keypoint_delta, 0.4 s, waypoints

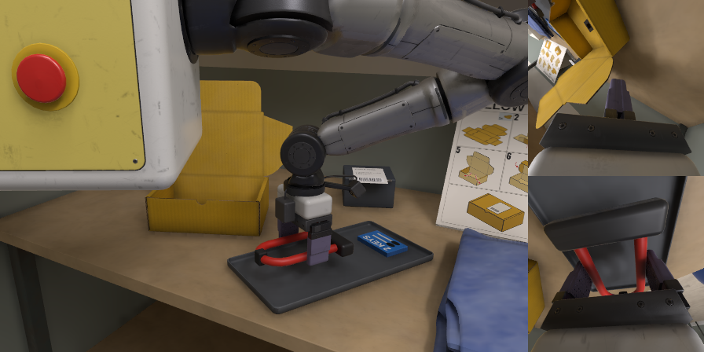R 66 363 709, 0 100 0, 48 0 -88, 82. L -329 250 1058, 70 71 -8, -46 54 71, 0. Base. Camera 417, 0 31 95, 100 1 0

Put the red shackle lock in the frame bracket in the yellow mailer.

R468429546519500495481500504 L500500500 B500500500
